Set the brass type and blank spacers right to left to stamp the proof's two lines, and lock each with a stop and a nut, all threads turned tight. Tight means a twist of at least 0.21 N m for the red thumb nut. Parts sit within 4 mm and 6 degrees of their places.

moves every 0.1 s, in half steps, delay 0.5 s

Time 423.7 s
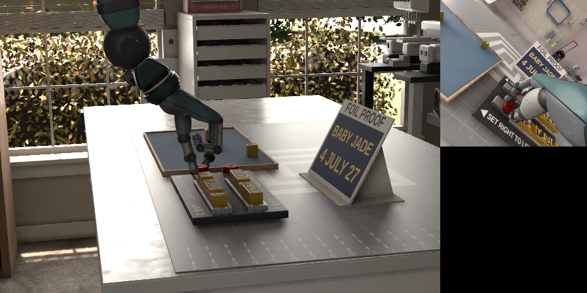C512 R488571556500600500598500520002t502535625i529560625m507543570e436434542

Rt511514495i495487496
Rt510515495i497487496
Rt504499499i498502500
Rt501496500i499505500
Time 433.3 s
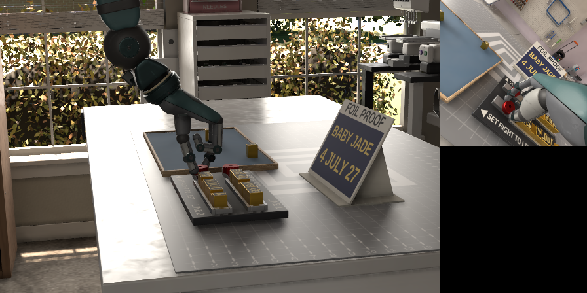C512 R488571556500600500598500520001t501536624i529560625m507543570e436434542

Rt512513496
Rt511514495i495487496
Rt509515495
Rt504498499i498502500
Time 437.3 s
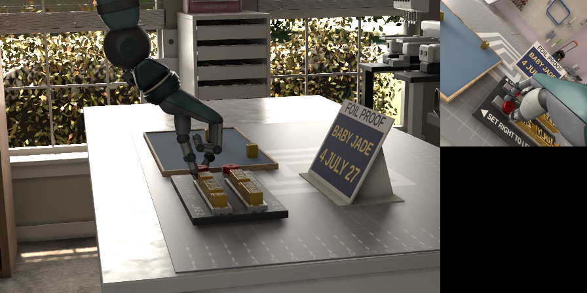C512 R488571556500600500598500520002t502535624i529560625m507543570e436434542

Rt511515495i496487496
hold
Rt503498499i498503500
Rt501495500i498505500
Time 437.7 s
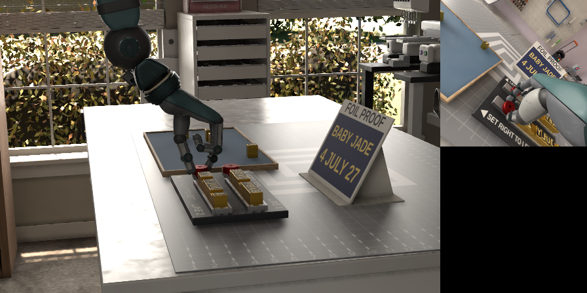C512 R488571556500600500598500520008t508531624i523564625m507543570e436434542

Rt499496500i501505500
R500500500t492498500i507502500
Rt486503500i514498500
Rt483507500i515493500
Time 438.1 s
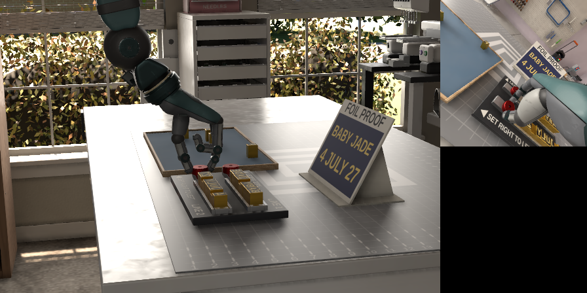C512 R488572556500600500598500520011t516529624i515566625m507543570e436434542

Rt489509500i511492500
Rt498510499i502490499
Rt507513499i495488498
Rt511514498i492486496
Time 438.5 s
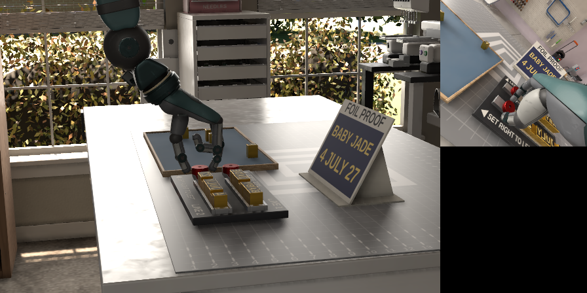C512 R488572556500600500598500520017t512525624i519571626m507543570e436434542

Rt512508499i494491497
hold
Rt513508498i494491496
Rt513509498i493491496
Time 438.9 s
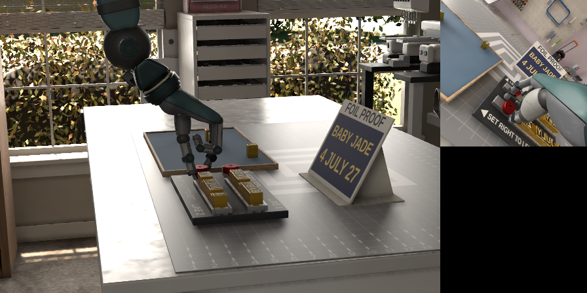C512 R488572556500600500598500520001t500536624i531560625m507543570e436434542

Rt513510497i492490496
Rt513511496i493489496
Rt513513495i494488495
Ri495487496
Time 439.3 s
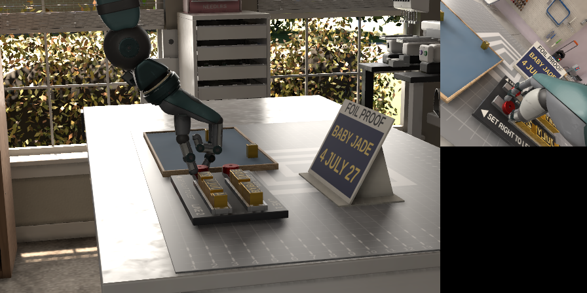C512 R488572556500600500598500520003t503534624i529560626m507543570e436434542

Rt509515495
Rt504499500i498502500
Rt502496500i499504500
R500500500t501495500i500505500
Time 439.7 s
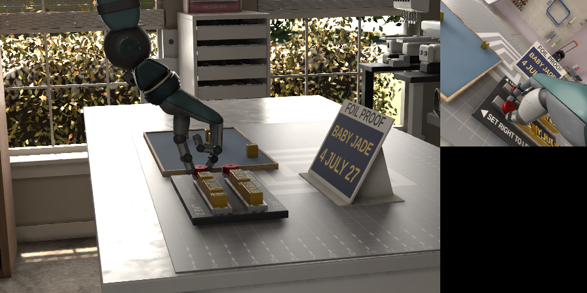C512 R488572556500600500598500520009t510530625i521565626m507543570e436434542

Rt495497500i504503500
Rt488501500i511499500
Rt483506500i515494500
Rt485508500i514492500
